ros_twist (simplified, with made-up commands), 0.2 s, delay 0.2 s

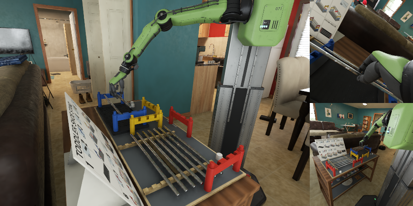R 196 -734 153, -4 9 -100, 65 -75 -9, 7, tips 14 37 125, 22 59 127, 4 59 125, -10 40 66. Base. Camera 1044 -355 441, -92 -18 -34, -20 98 3

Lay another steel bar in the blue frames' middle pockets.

twist: {linear: {x: -0.004, y: 0.002, z: -0.022}, angular: {x: -0.06, y: -0.05, z: -0.01}}
gripper: {position: 0.000}
thumb: {thumb_x: 0.000, thumb_y: 0.000, thumb_z: 0.000}
index: {index_x: 0.000, index_y: 0.000, index_z: 0.000}
middle: {middle_x: 0.000, middle_y: 0.000, middle_z: 0.000}
ring: {ring_x: 0.000, ring_y: 0.000, ring_z: 0.000}
cmd_vel: {linear: {x: 0.000, y: 0.000}, angular: {z: 0.00}}
